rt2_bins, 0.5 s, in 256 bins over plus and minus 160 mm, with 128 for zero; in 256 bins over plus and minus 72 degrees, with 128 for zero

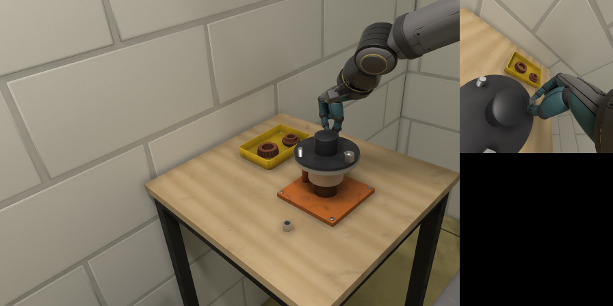R 470 -6 127, -1 1 -100, 93 -37 -1, 4, tips 11 29 104, 13 53 105, 6 38 53. Base. Camera 67 562 504, 69 -52 -51, -65 -75 -12

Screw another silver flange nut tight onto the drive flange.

0 128 129 128 128 128 141 237 126 113 133 126 143 133 128 128 128 128 128 128
